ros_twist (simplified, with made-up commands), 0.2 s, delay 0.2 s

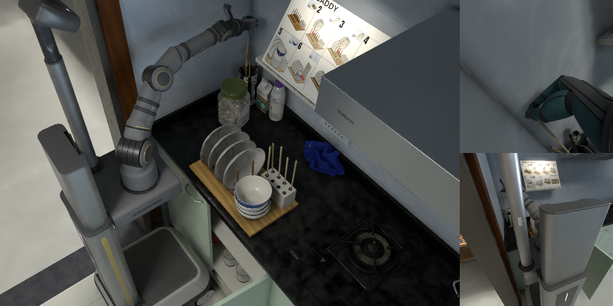R 738 234 1230, 58 75 -32, 76 -64 -12, 0, tips 12 31 106, 14 44 106, 5 37 58. Base. Camera -284 -1025 2323, 38 51 -77, 81 -59 0

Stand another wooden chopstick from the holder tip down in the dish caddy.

twist: {linear: {x: -0.069, y: -0.045, z: 0.077}, angular: {x: 0.13, y: -0.01, z: -0.08}}
gripper: {position: 0.000}
thumb: {thumb_x: 0.000, thumb_y: 0.000, thumb_z: 0.000}
index: {index_x: 0.000, index_y: 0.000, index_z: 0.000}
middle: {middle_x: 0.000, middle_y: 0.000, middle_z: 0.000}
cmd_vel: {linear: {x: 0.000, y: 0.000}, angular: {z: 0.00}}
